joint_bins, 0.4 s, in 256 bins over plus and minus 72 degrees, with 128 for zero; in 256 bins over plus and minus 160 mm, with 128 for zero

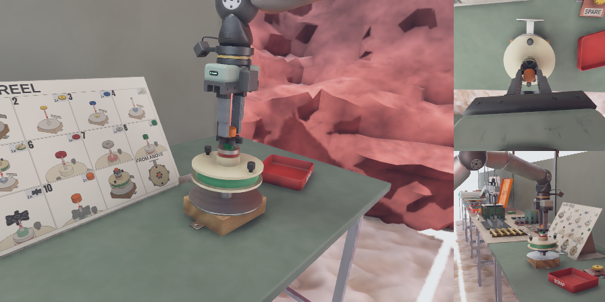R joints 33 45 57 82 -38 74 -160, 620 14 188, 0 0 -100, 12 -99 0, 30. Torso joints 478. Camera 243 425 333, 64 -69 -32, -72 -69 6

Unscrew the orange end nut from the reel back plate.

128 128 127 128 129 128 131 78 128
